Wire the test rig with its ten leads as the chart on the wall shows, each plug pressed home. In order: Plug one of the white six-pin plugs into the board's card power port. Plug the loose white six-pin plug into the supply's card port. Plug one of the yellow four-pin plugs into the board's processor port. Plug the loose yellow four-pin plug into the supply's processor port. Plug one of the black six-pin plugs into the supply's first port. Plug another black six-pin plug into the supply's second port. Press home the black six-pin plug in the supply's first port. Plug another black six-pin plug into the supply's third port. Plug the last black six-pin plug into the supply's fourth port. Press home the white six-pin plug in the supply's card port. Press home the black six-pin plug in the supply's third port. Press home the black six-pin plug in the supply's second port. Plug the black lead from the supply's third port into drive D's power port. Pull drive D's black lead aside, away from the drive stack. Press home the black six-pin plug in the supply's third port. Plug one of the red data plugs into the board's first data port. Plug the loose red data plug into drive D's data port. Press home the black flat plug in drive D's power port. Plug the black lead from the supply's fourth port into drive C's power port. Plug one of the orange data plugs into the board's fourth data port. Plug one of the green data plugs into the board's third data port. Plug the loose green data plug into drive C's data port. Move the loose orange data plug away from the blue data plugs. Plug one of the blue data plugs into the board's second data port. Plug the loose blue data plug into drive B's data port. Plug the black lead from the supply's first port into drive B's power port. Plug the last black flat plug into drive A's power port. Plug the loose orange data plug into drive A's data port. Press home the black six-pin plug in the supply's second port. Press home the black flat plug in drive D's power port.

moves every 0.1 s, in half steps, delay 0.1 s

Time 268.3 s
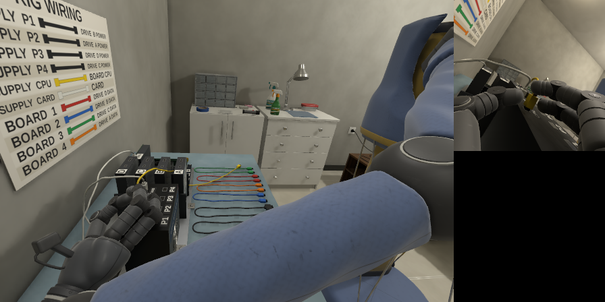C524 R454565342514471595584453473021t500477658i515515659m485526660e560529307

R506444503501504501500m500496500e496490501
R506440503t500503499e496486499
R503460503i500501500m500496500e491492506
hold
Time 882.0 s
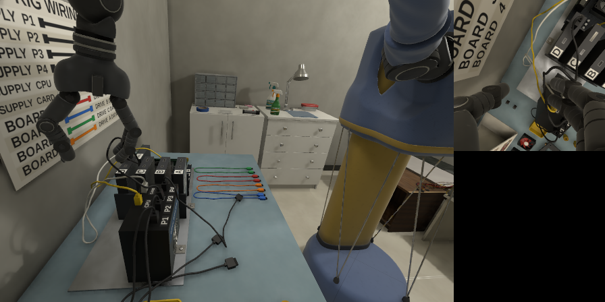C524 R434545348483598498582516555064t500456676i515543678m485543678e558427356

hold
hold
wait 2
R501498504
hold
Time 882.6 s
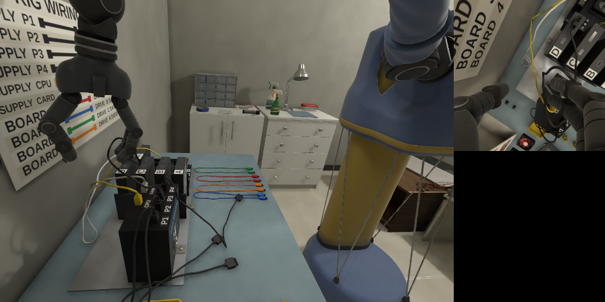C524 R435545348483599498582515555064t500456676i515543678m485543678e558427356

hold
hold
R507490499t500496500i500504500m500504500
R510486496t500487500i500512500m500512500
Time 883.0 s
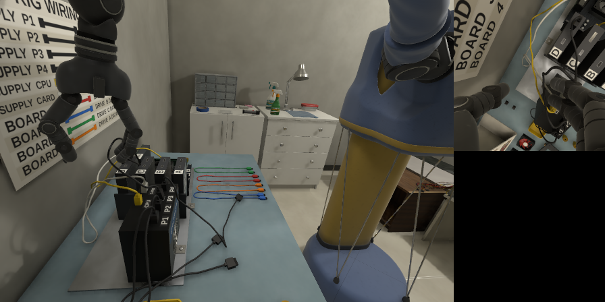C524 R434546348483599498582515555065t500456676i515543678m485543678e558428356

R511482494t500483500i500517500m500517500
R511480494
R510476496
R507472499
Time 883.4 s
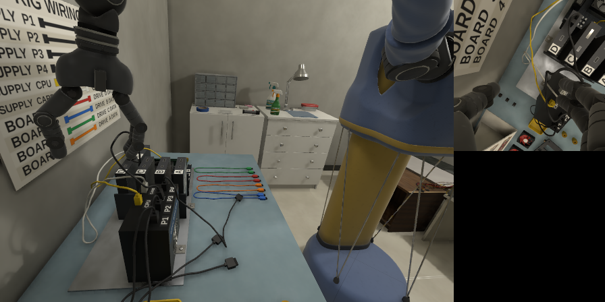C524 R436542346483599498582515555097t500439677i515559678m485559678e560426355

R506470500
R506468500
R504466501
R504466501
